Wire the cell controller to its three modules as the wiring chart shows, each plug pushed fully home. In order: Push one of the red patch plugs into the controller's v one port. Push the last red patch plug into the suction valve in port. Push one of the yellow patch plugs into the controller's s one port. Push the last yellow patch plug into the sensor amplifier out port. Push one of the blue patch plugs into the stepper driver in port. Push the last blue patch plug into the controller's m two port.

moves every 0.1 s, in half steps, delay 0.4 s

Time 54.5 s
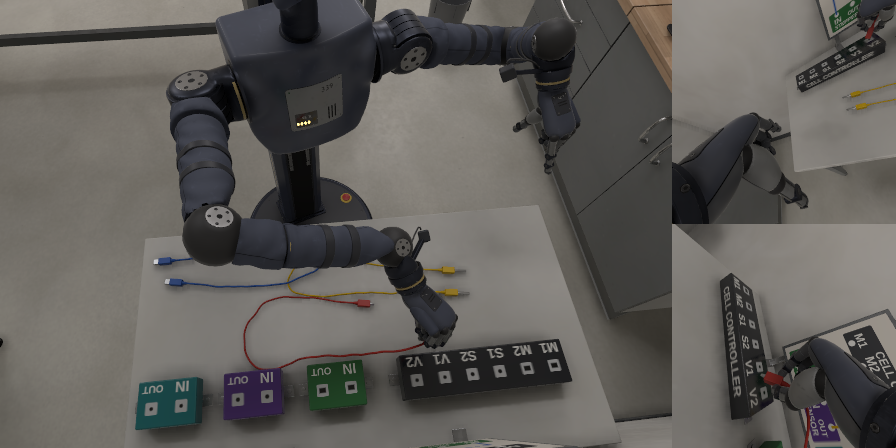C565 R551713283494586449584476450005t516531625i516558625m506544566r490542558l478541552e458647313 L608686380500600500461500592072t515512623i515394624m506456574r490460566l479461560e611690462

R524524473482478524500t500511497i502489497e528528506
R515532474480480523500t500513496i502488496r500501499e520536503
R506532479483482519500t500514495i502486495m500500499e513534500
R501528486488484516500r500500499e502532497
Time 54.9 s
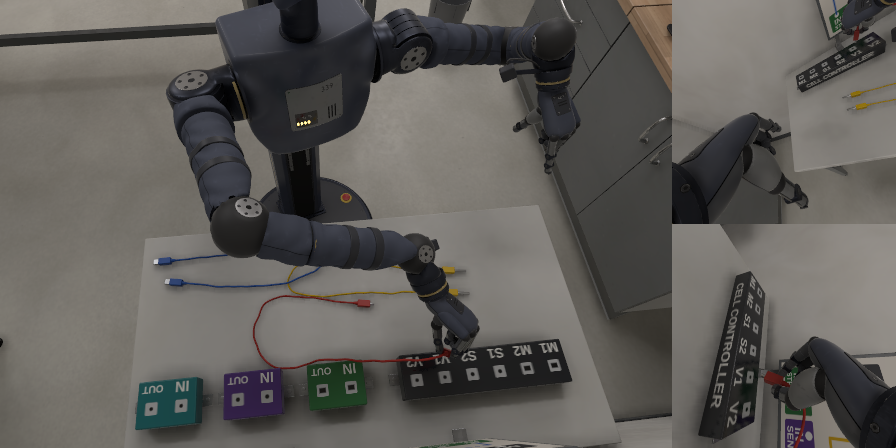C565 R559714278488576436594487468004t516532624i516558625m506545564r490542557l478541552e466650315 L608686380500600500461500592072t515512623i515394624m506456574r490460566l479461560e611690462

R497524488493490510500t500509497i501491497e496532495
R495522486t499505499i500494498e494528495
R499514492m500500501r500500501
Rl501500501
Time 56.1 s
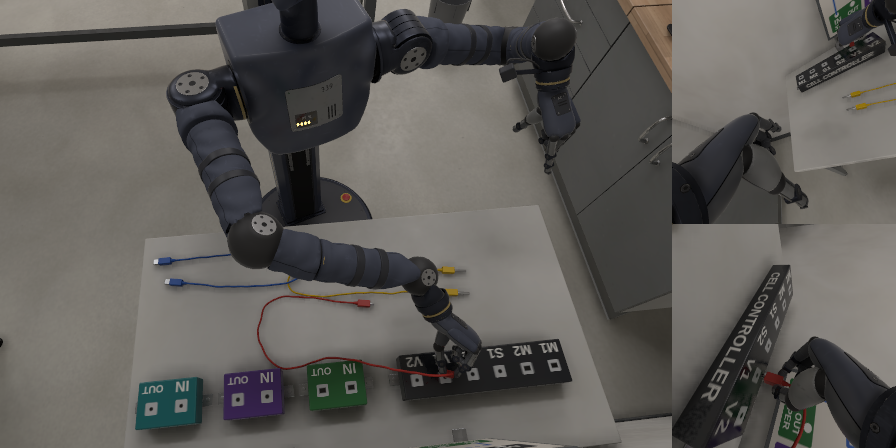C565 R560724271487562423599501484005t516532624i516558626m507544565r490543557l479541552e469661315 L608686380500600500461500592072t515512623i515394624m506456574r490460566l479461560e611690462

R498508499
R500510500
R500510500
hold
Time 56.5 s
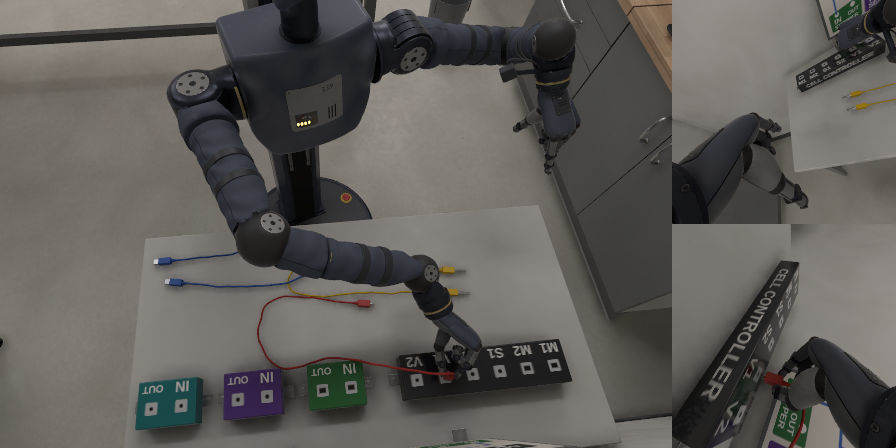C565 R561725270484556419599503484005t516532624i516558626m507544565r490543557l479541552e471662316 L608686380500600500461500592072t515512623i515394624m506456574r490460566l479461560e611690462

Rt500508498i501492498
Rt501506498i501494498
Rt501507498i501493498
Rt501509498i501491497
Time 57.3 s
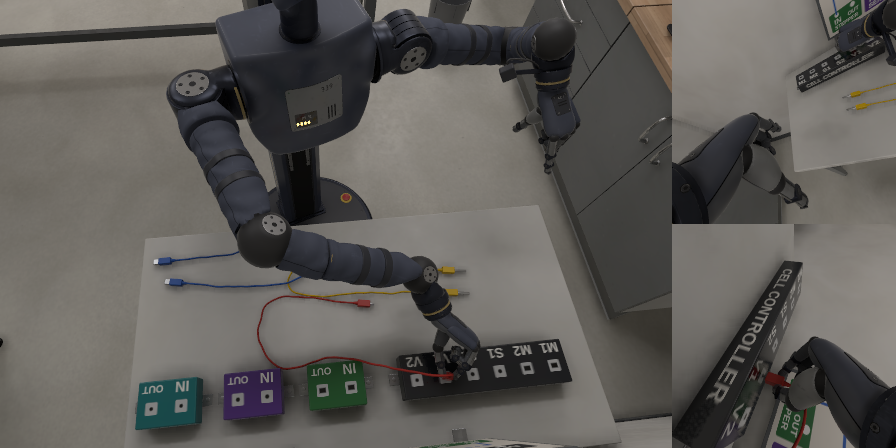C565 R561727270485556419599503484004t515532624i516558626m507544565r490543557l479541552e472664316 L608686380500600500461500592072t515512623i515394624m506456574r490460566l479461560e611690462

R491522498m500501499e492522497
R490526497t506536481m500500499e486534495
R488528496e488526496
R488530496t506535481e494518498
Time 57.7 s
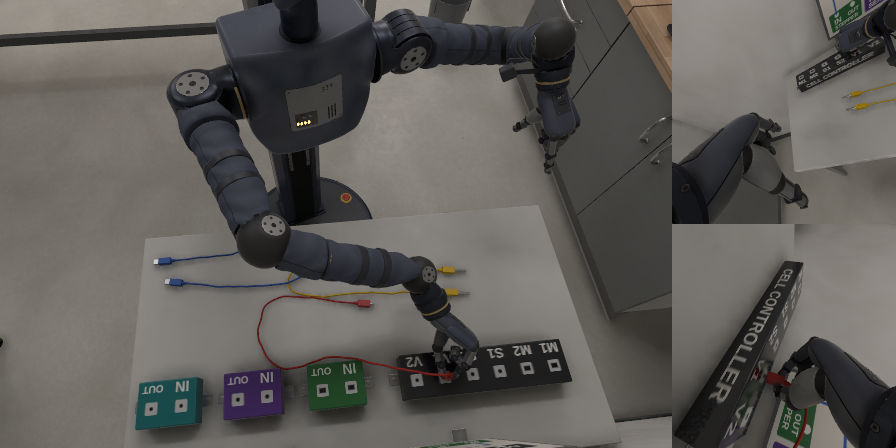C565 R560728271485556418599503484002t515535623i516558625m507545564r490543557l478541552e471664316 L608686381500600500461500592072t515512623i515394624m506456574r490460566l479461560e611690462

R491524495502502501500e500512500
R491526495e502510501
hold
hold
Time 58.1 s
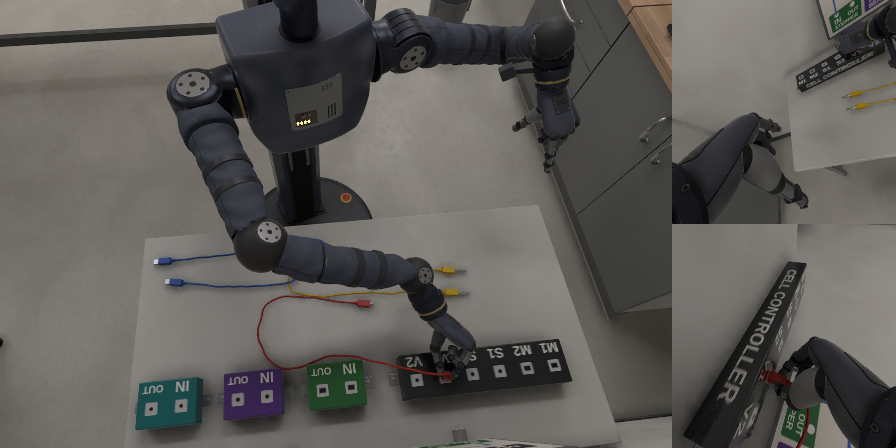C565 R560730271486555418599502484001t513537622i515560626m507545563r490543557l478541551e469668315 L608686381500600500461500592072t515512623i515394624m506456574r490460566l479461560e611690462

R495512496
R497502498
R498496499
R500492500
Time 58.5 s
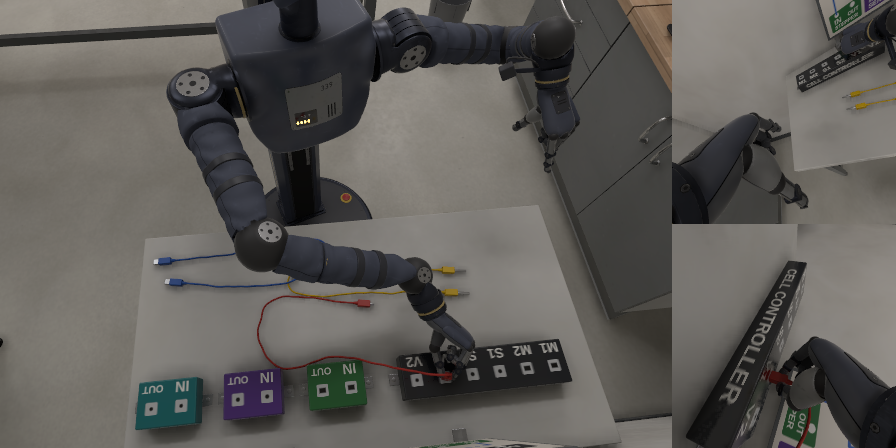C565 R559730271485555418599501483001t511538622i515562626m507545563r490543557l478541551e470669316 L608686381500600500461500592072t515512623i515394624m506456574r490460566l479461560e611690462

R500492500
hold
hold
R500496500t502518493i504477491
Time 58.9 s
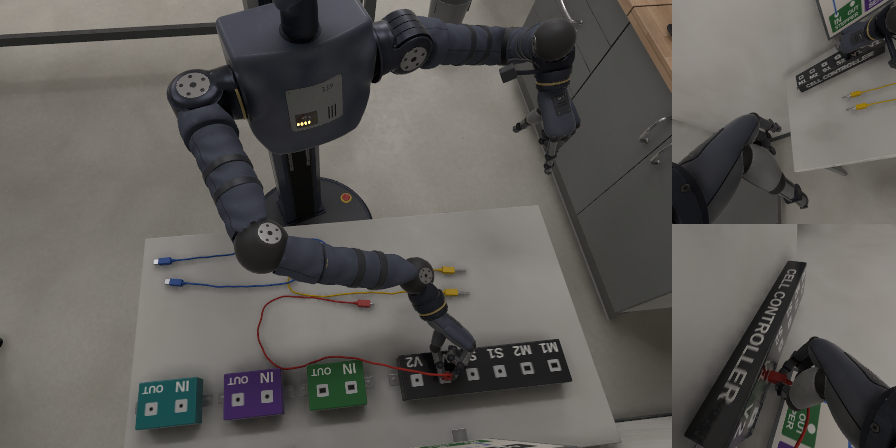C565 R560729271484556419599503483001t514537622i516561626m507545563r490543557l478541551e470668316 L608686380500600500461500592072t515512623i515394624m506456574r490460566l479461560e611690462

R499498502t499500500i499500500
R499500502t499499500i499502500
Rt499498500i498502500
Rt500497499i499503499
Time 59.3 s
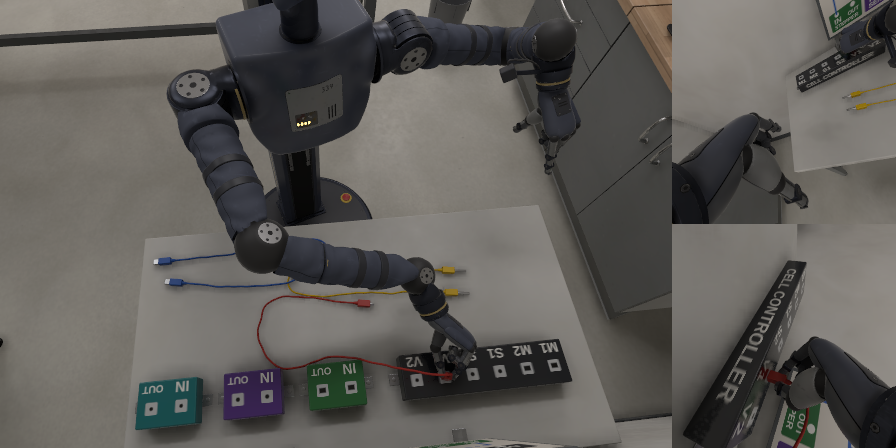C565 R560729270484556419598503483002t515536623i519561626m507545563r490543557l478541551e470668316 L608686380500600500461500592072t515512623i515394624m506456574r490460566l479461560e611690462

Rt500493500i498505499m500499503r500499502l500499501
Rt500493501i498504499m500499506r500498504l500499504
R499498504i499502500m500500506r500499503l500499503
R503486522t501498501i500499500m500498504r500497504l501499505
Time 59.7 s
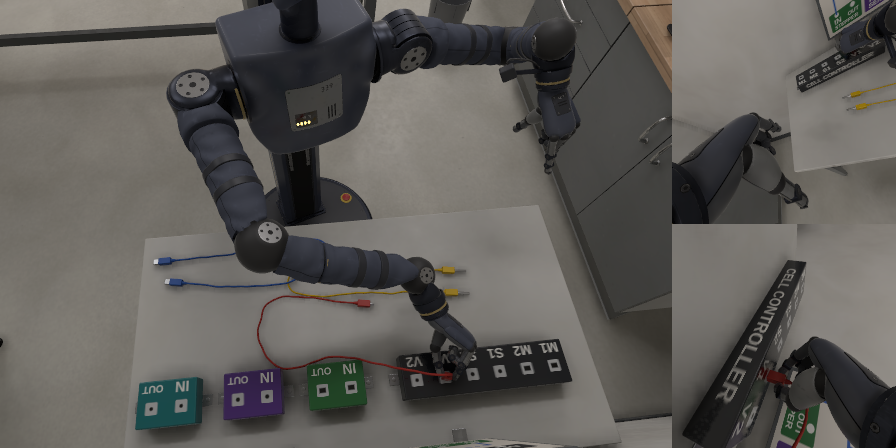C565 R560729271484556419598503483006t514534623i517565626m507545563r490543557l478541551e470668316 L608686380500600500461500592072t515512623i515394624m506456574r490460566l479461560e611690462

R507470540t501499501m500499504r500498504l501499504
R508460552505504494500l501499504
R507458556511510486500m499501503r500500502l500500502
R505460549515516481500e502480501
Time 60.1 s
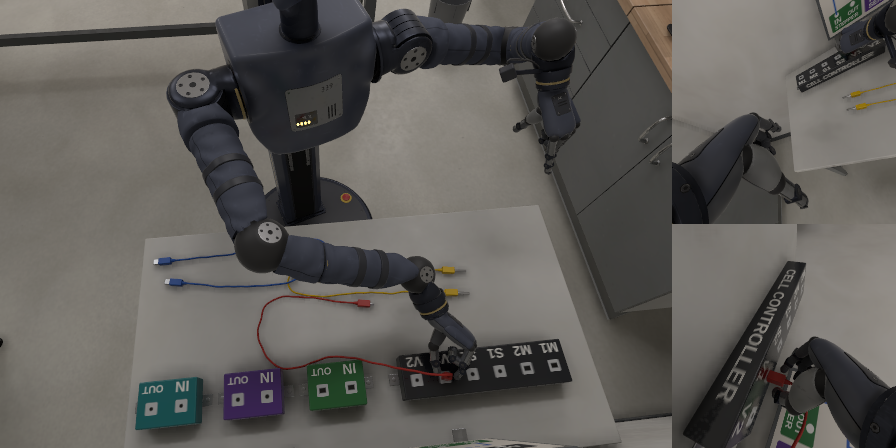C565 R560728273484556419599503483014t514527624i515568626m507543570r490540561l478540555e470667316 L608686380500600500461500592072t515512623i515394624m506456574r490460566l479461560e611690462

R502464540517520478500m500501502r500501501l500500501
R502466537518520476500r500501501
R499468537518518476500r500501501
R488470536518518476500
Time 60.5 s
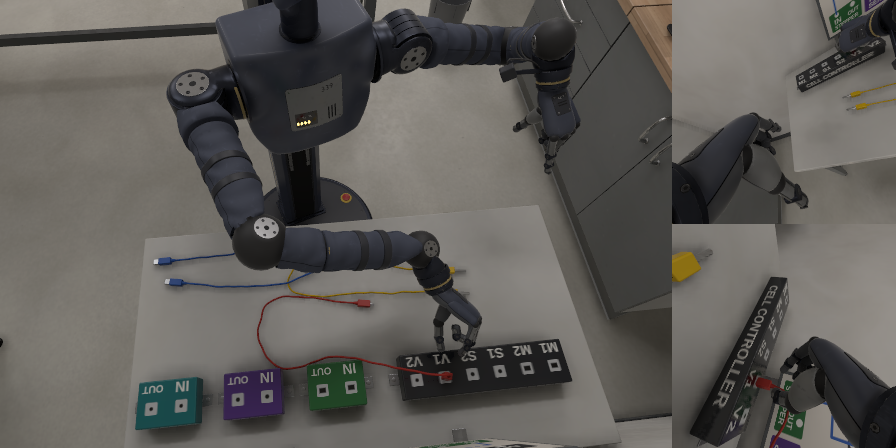C565 R562719284485563424597495477014t515526624i515568626m506543573r490539564l479539559e470662316 L608686380500600500461500592072t515512623i515394624m506456574r490460566l479461560e611690462

R476476535519520475500r500500501
R466484532519520475500
R459490527518520476500e467506487
R456496521518520476500e461510485
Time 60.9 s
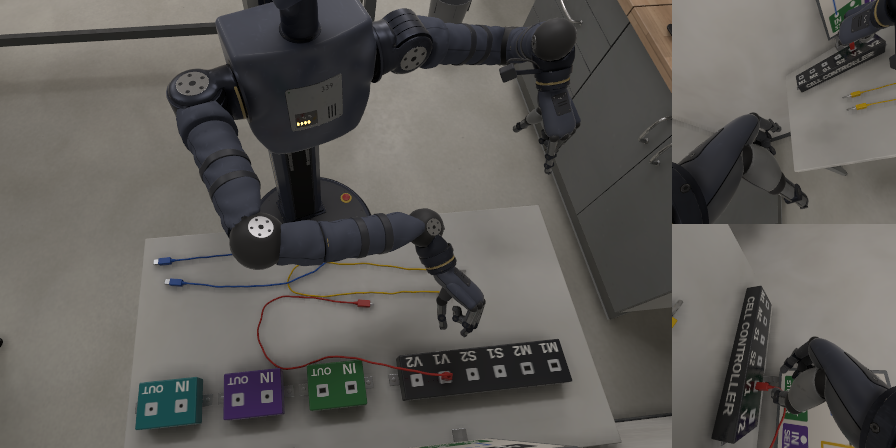C565 R561713293487575436591482461014t515526624i515568626m506544574r490540566l479539560e468662315 L608686380500600500461500592072t515512623i515394624m506456574r490460566l479461560e611690462

R453500519518518476500e455514486
R451504515518518476500
R449506511518520476500
R449506511520520477500
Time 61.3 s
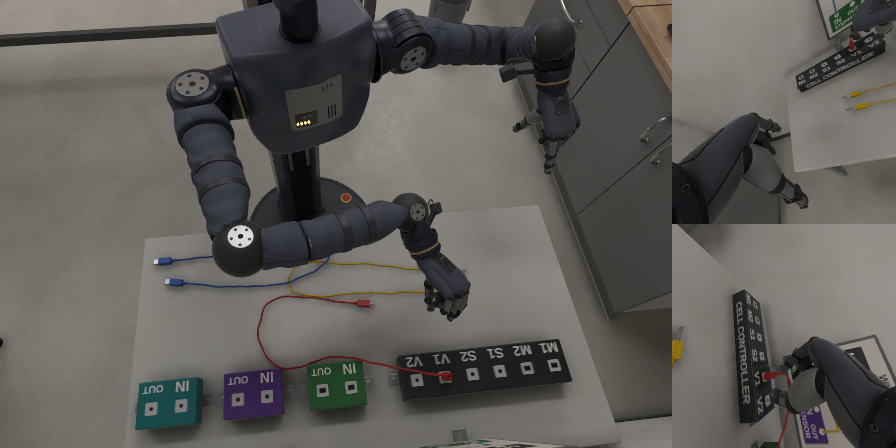C565 R553710300494586449579472445014t515526624i515567626m507544574r490540566l479539560e460664311 L608686380500600500461500592072t515512623i515394624m506456574r490460566l479461560e611690462

R449508511520520477500
R450510509518518476500
R450510509518518476500
R447510510518520476500e440524499
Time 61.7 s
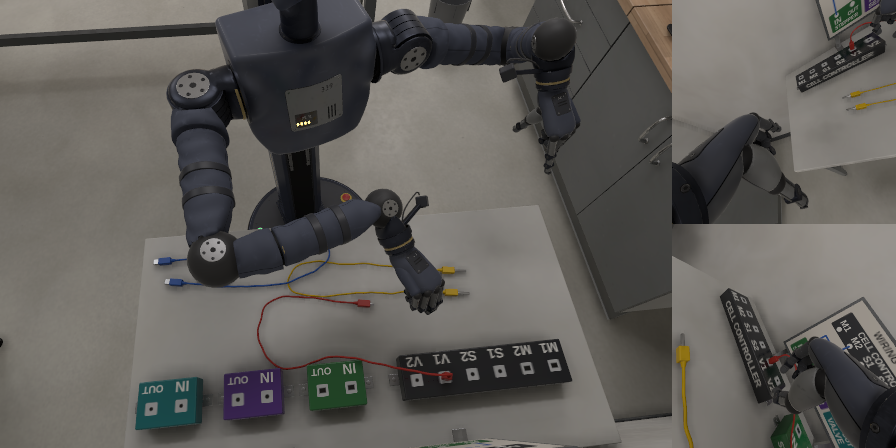C565 R541712303506593463562468429014t515526624i515567626m507544574r490540566l479539560e448669309 L608686380500600500461500592072t515512623i515394624m506456574r490460566l479461560e611690462

R447510510518520476500e440522502
R450512509518518476500e440528507
R450514509518518476500e437530510
R450516509518520476500e440526512
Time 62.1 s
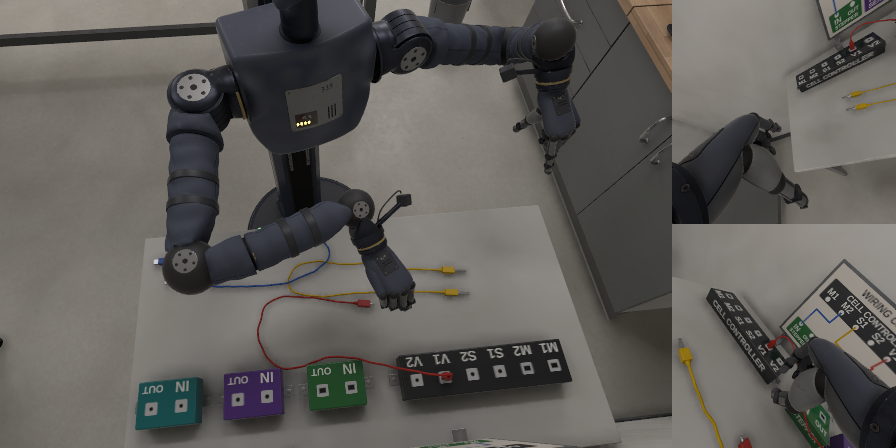C565 R531714306517595474547468418014t515526624i515567626m507544574r490540566l479539560e435675308 L608686380500600500461500592072t515512623i515394624m506456574r490460566l479461560e611690462

R450520509518520476500e439530517
R451524511519518475500
R456528511519518475500
R461534508518518476500
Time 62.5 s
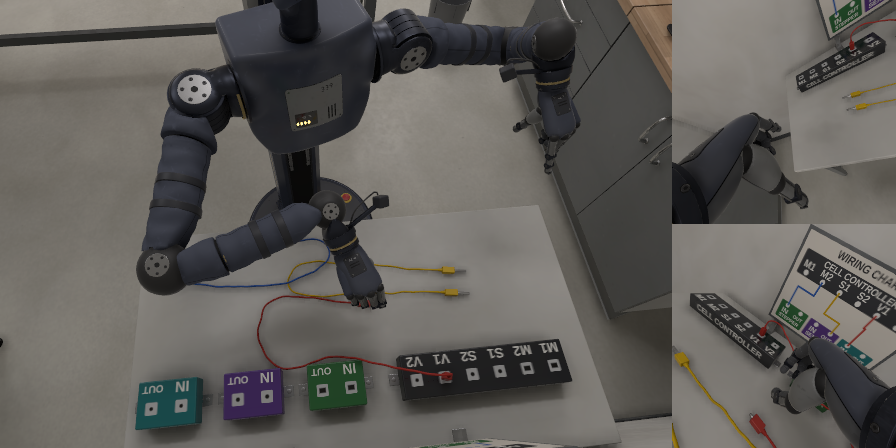C565 R521717308532593483529473408014t515526624i515567626m507544574r490540566l479539560e422681310 L608686380500600500461500592072t515512623i515394624m506456574r490460566l479461560e611690462

R468542506518520476500
R476548505518520476500
R486550505518518476500e471530525
R493544502516516479500
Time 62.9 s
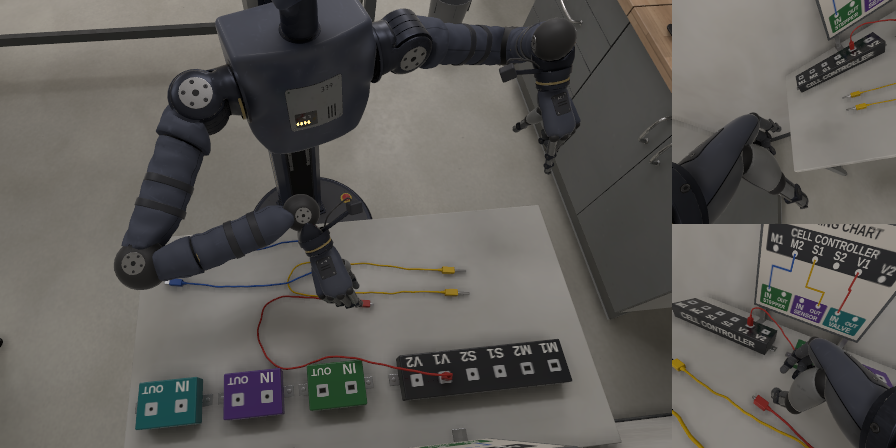C565 R511723310548587491511483402014t515526624i515567626m507544574r490540566l479539560e408689316 L608686380500600500461500592072t515512623i515394624m506456574r490460566l479461560e611690462

R499538502512512484500
R503532500507506490500
R504526498
R503514500
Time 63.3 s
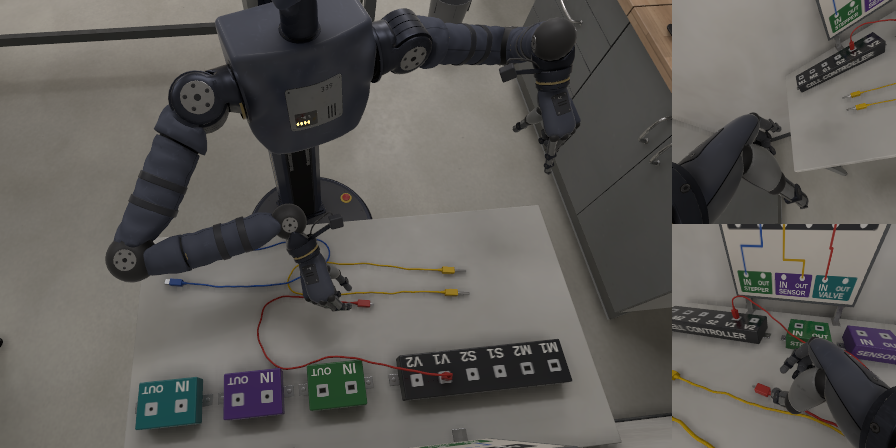C565 R508733311561579494496496400014t515526624i515567626m507544574r490540566l479539560e402696321 L608686380500600500461500592072t515512623i515394624m506456574r490460566l479461560e611690462

hold
hold
R507506500
R516512502
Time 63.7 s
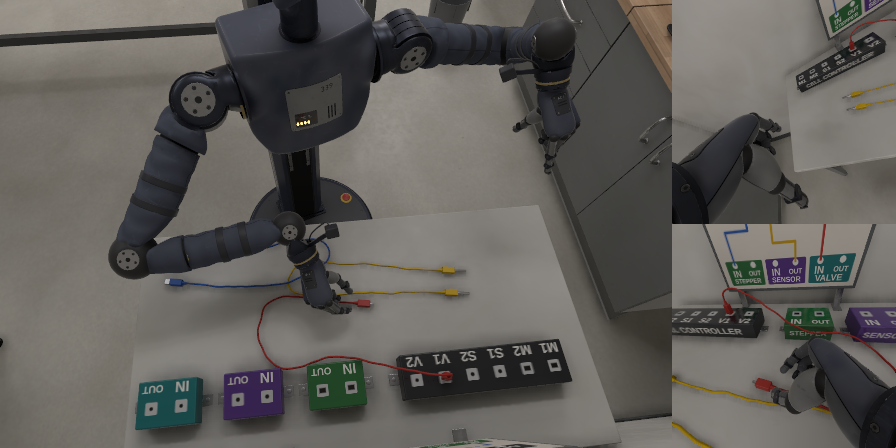C565 R509738311564576495493500400014t515526624i515567626m507544574r490540566l479539560e401699323 L608686380500600500461500592072t515512623i515394624m506456574r490460566l479461560e611690462

R524522501
R527530501500502500500
R520524500
R510514500t500504500i500495500e514504495
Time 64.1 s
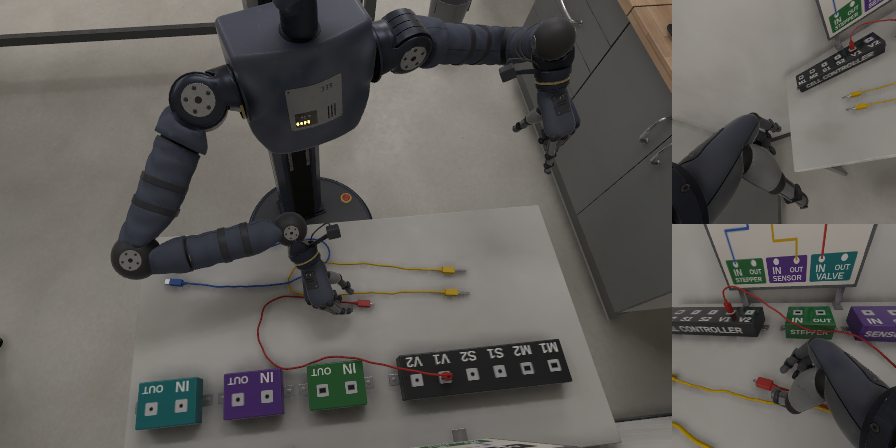C565 R511739312564576495493500400014t515526624i515567626m507544574r490540566l479539560e403701323 L608686380500600500461500592072t515512623i515394624m506456574r490460566l479461560e611690462

R504506498t500505500i500494500e509496495
R503502500t500505500i500494500e504500498
Rt500504500i501494500
Rt500504500i501494500
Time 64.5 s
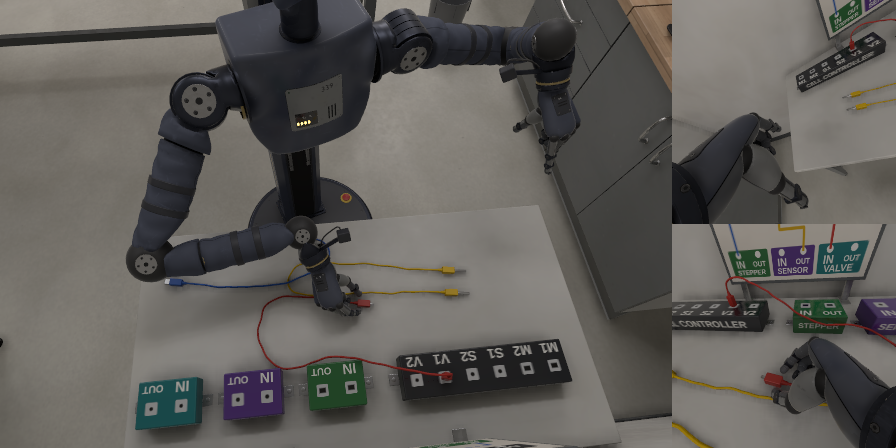C565 R515744312564576495492500400013t515527624i515566626m507544574r490540566l479539560e408704323 L608686380500600500461500592072t515512623i515394624m506456574r490460566l479461560e611690462

Rt500501500i501497499
Rt500506498i501493497m500500499r500500499l500500499
Rt501511496i502488495m500500497r500500497l501500497
Rt501515495i502486495
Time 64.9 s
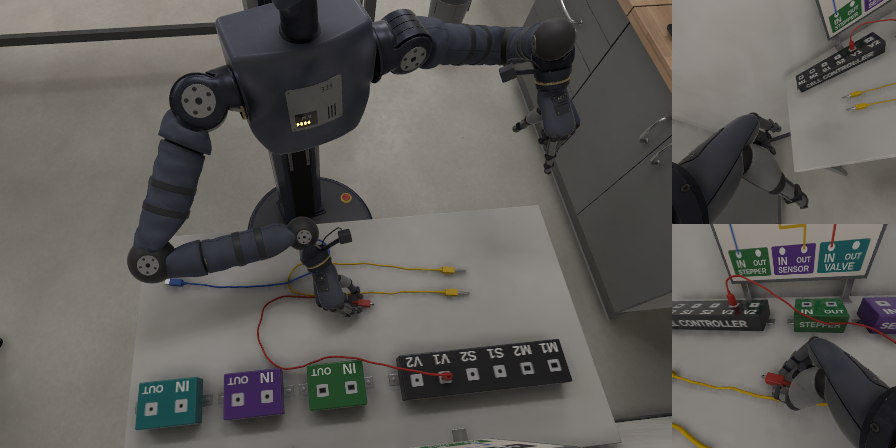C565 R516745312564576495492500400005t515532625i516560626m506544574r490540566l479539560e408704322 L608686380500600500461500592072t515512623i515394624m506456574r490460566l479461560e611690462

R500496500500500503500t501510497i501491497m500500497r500500497l501501497
R500476500498498506500t500506499i500495499m500500497r500500497l501500497
R498452499494494511500m500500497r500500497l500500498
R487436490491490521500m500500497r500500497l500500498
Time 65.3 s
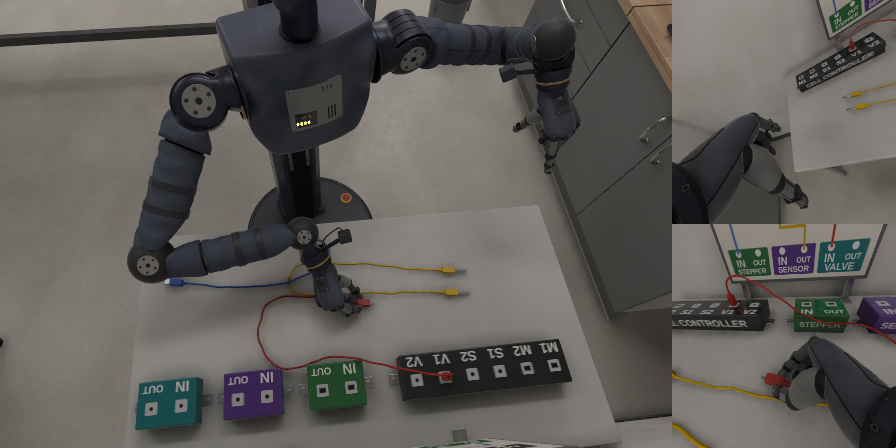C565 R515745312564577495492500400003t515533624i516559625m507544572r490540563l479539557e408704322 L608686380500600500461500592072t515512623i515394624m506456574r490460566l479461560e611690462

R475430483489486527500t501506498i501494498m500500497r500501498e494436472
R459436474488484529500t501507498i501493498m500500497l500501499
R446448469487484530500t501506498i501494498l500501499
R438460465488484531500r499501499
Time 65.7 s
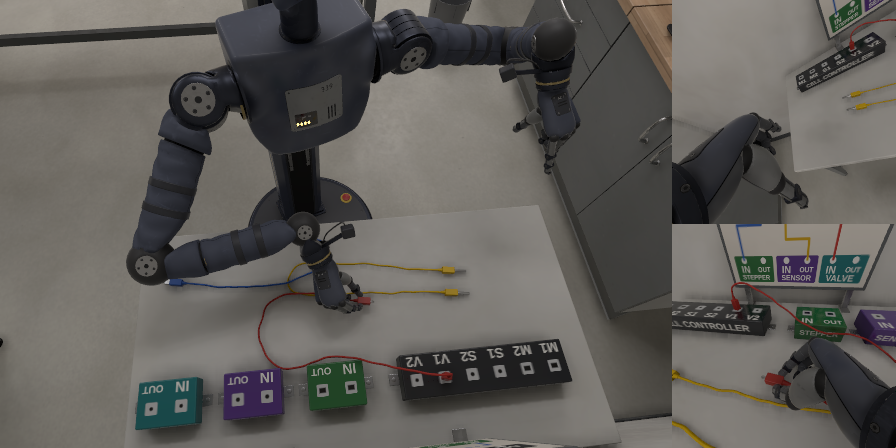C565 R514736311557582494496496400004t515532625i516559626m507544568r491540560l479539554e409699319 L608686380500600500461500592072t515512623i515394624m506456574r490460566l479461560e611690462

R435470463488486531500
R434476462488486529500r499501499e449454514
R432480460488484529500e448452518
R432482460487484530500
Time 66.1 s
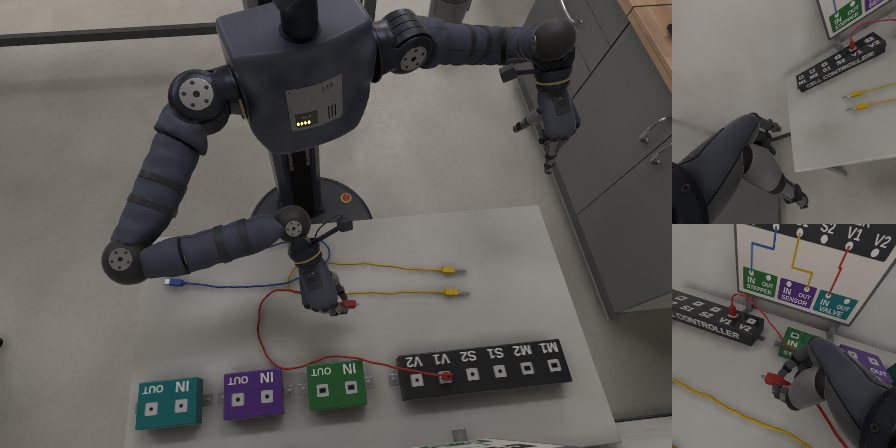C565 R502725304538592492510487401004t516532624i516559626m507544566r490541559l479541553e402685317 L608686380500600500461500592072t515512623i515394624m506456574r490460566l479461560e611690462

R432482460487486530500
R432484460487486530500
R432484460487484530500
R432484463487484530500
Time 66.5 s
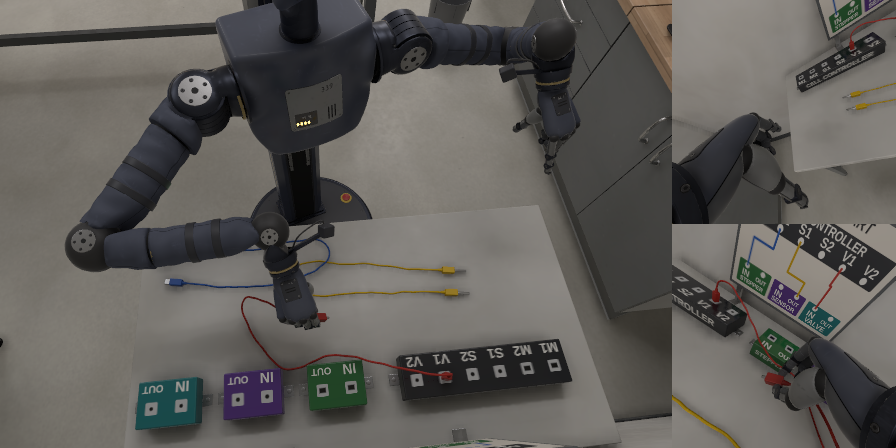C565 R487720295518597486525481405004t516532624i516559625m507544566r490541558l479541553e391675321 L608686380500600500461500592072t515512623i515394624m506456574r490460566l479461560e611690462

R432484463487486530500
R431484462487486530500r500501500
R431484462488486529500
R431484462490486530500t500507498i501494498e466480532
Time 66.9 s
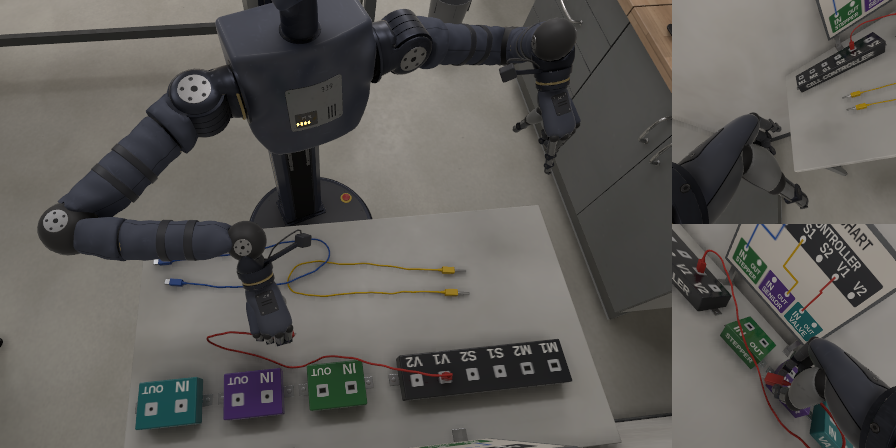C565 R471717286497597477541480411004t516532624i516559625m507544566r490541558l479541553e381671327 L608686380500600500461500592072t515512623i515394624m506456574r490460566l479461560e611690462

R431486462487484530500t500508498i501492498m500500499r500501499l500501499
R431488462487484530500t500506498i501494498
R431492462487486530500t501507498
R432496460487486530500t501506498
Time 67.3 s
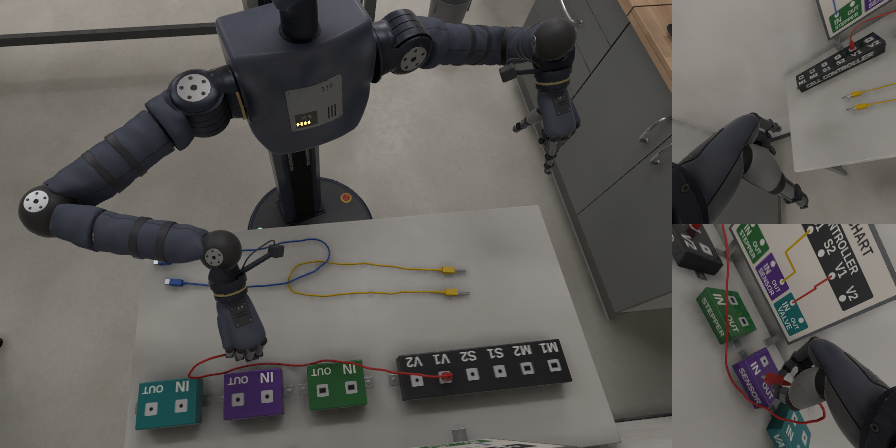C565 R455713277479592467554483418004t516532624i516559625m507544566r490542558l479541553e374667334 L608686380500600500461500592072t515512623i515394624m506456574r490460566l479461560e611690462

R433508459487484530500t501508498i501493498
R436522458487484530500t500509498i501491498m500501499
R442536461488486529500t501510497i502490497r500500499l500500499
R457544467489488524500t501511497i502488496
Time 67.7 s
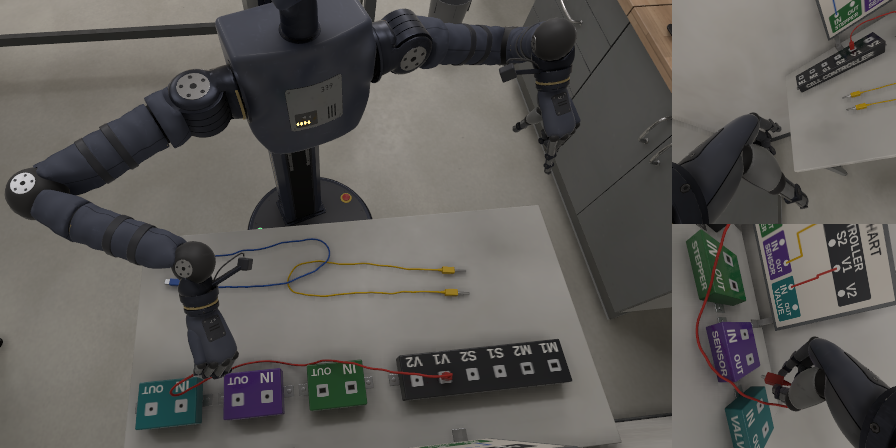C565 R438711267462580453568490427004t516532624i516559625m507544565r490543557l478542552e368666341 L608686380500600500461500592072t515512623i515394624m506456574r490460566l479461560e611690462

R474544475491490521500t501510497i502490496m500500499
R485536483496494512500t500506498i500495498
R490526490m500499500
R495512496m500500501r500500501l501500501
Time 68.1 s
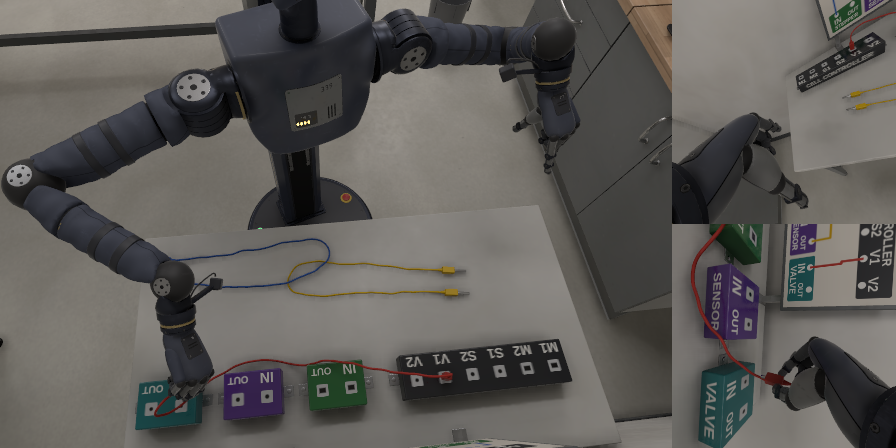C565 R427717259453568443576498435004t516533624i516559626m507545564r490543557l478542551e365667344 L608686380500600500461500592072t515512623i515394624m506456574r490460566l479461560e611690462

Rt501505499
hold
hold
R500500500
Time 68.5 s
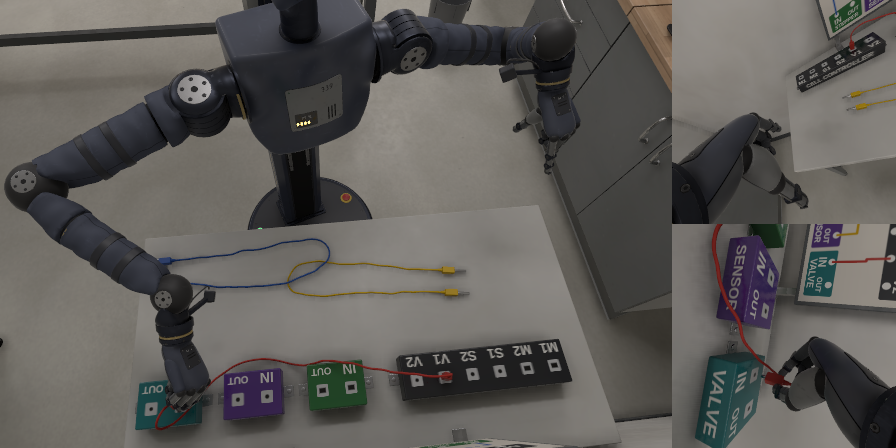C565 R424723256451564441577501437004t515533624i516559625m507545564r490543557l478542551e366668344 L608686380500600500461500592072t515512623i515394624m506456574r490460566l479461560e611690462

R500502500499500502500
R500508500492500504500
R502514501487500507500
R502512501487500507500
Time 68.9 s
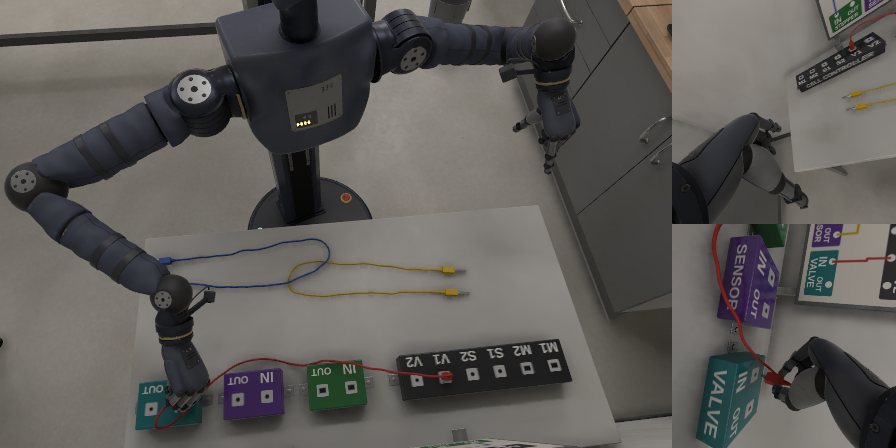C565 R424723257451564441577501437005t516532624i516559625m507545564r490543557l478542552e366668344 L608686380500600500461500592072t515512623i515394624m506456574r490460566l479461560e611690462

R502508501491500505500
R500508500
R500510500499500502500
R500510500
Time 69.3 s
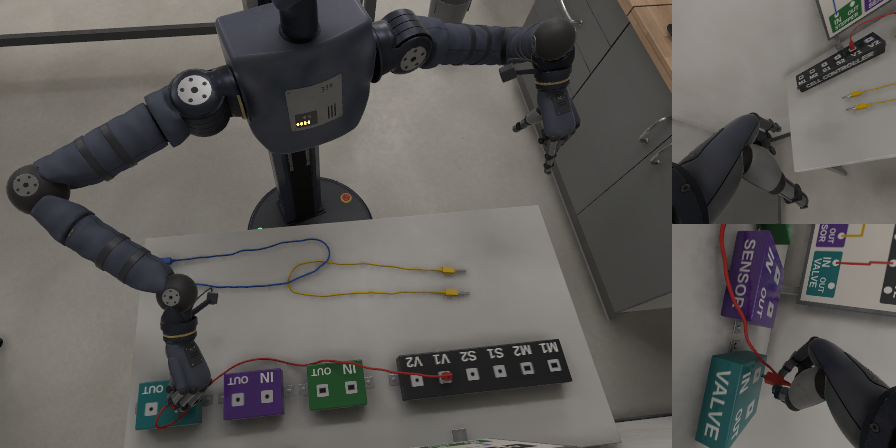C565 R425725256448557436577499437005t516532624i516559625m507545564r490543557l478542552e366669343 L608686380500600500461500592072t515512623i515394624m506456574r490460566l479461560e611690462

R500510500
hold
Rt501507498i501493498
R498502499t501506499i501494499m500500501
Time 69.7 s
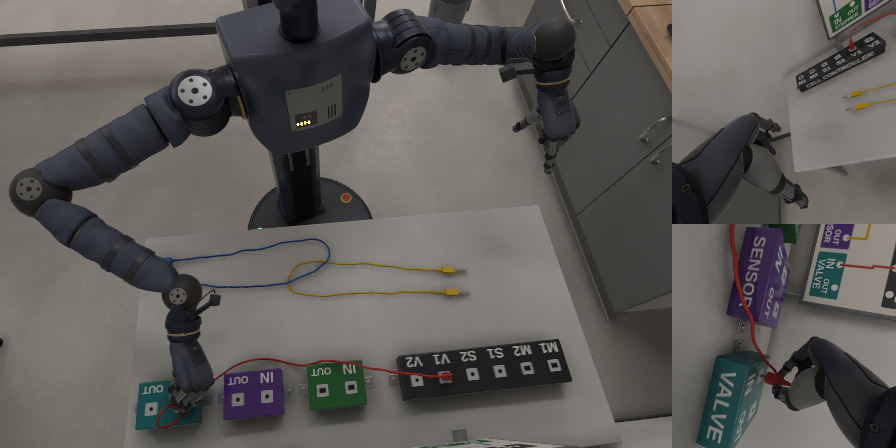C565 R425727256448555435577499437005t515532624i516559625m507545564r490543557l478542552e367670342 L608686380500600500461500592072t515512623i515394624m506456574r490460566l479461560e611690462

Rt501507498i501493498
Rt502509498i502490497m499500500
R497504500t503518494i503482493
R496508502t505529487i506471486
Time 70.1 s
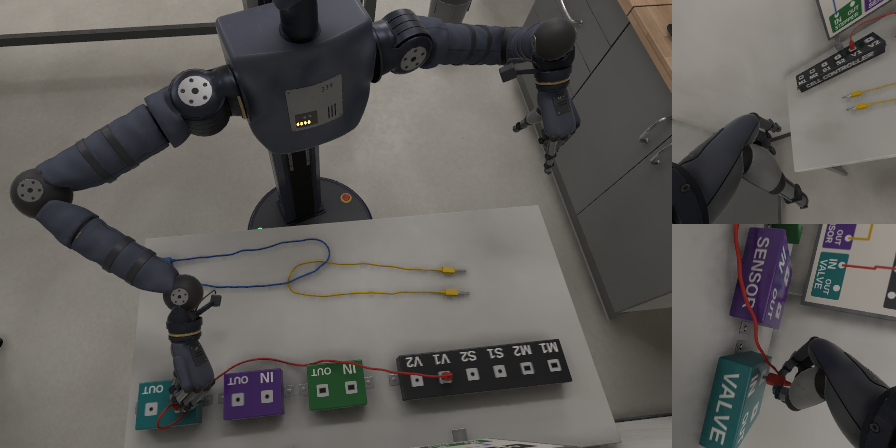C565 R425727256448555435577499437004t515533624i516560626m507545565r490543557l478542552e367670342 L608686380500600500461500592072t515512623i515394624m506456574r490460566l479461560e611690462

R493512502t506538480i508463478
R493516502m500500499r500500499l500500499
R490522503
R490526503i508462477
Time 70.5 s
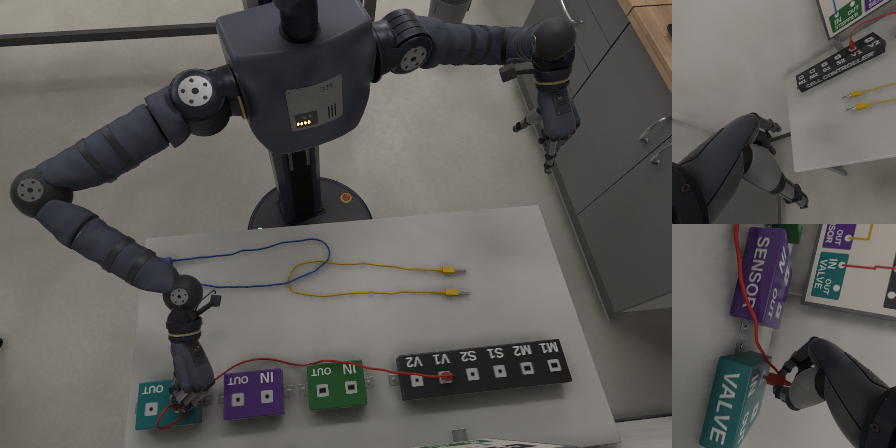C565 R424728257448555435577499437002t515534623i516559625m506545564r490543557l478542552e367670342 L608686381500600500461500592072t515512623i515394624m506456574r490460566l479461560e611690462

R489528504t507535481m500500499r500501499
R488530503
R487526500
R490524503t509533483
